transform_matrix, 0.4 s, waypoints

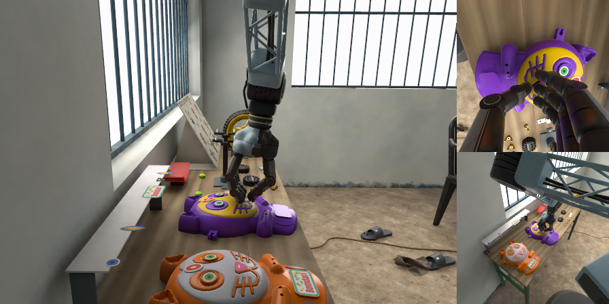R 666 -14 841, 13 8 -99, 93 33 15, 3, tips 0 -15 176, 30 12 178, 0 12 178, -30 12 178. Camera 326 752 1168, 44 -86 -25, -89 -46 1
matrix: -0.336 0.933 0.126 0.666 0.941 0.328 0.082 -0.014 0.035 0.146 -0.989 0.841; gripper: 0.003; thumb: 0.000 -0.015 0.176; index: 0.030 0.012 0.178; middle: 0.000 0.012 0.178; ring: -0.030 0.012 0.178

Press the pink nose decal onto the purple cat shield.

matrix: -0.336 0.934 0.126 0.667 0.941 0.327 0.082 -0.014 0.035 0.146 -0.989 0.835; thumb: 0.000 -0.014 0.176; middle: 0.000 0.013 0.178
